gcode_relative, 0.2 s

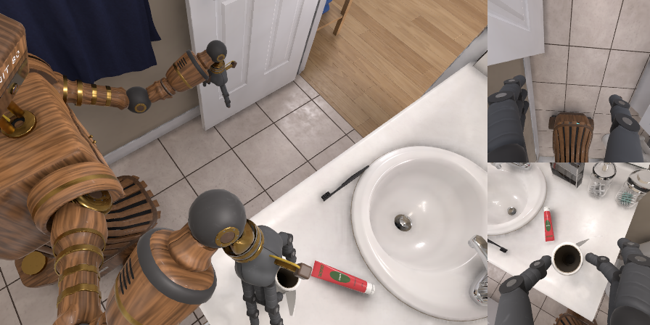R 344 -651 1072, 27 -49 -83, -86 -50 1, 53, tips 0 -36 145, 23 81 143, 0 34 147, -23 90 139. L 679 81 608, 0 0 -100, 0 -100 0, 126, tips 0 76 145, 23 -74 147, 0 -74 147, -23 -74 147. Camera 230 -632 1654, 29 32 -90, 81 -59 5

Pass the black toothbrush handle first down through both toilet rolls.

T1 G91 G1 X0.0 Y0.0 Z0.0 A0.0 B0.0 C0.0 S60.9
T1 M100 (thumb) 0.0 1.0 0.0
T1 M100 (index) 0.0 7.2 -5.1
T1 M100 (middle) 0.0 -1.0 0.0
T1 M100 (ring) 0.0 4.5 -3.0
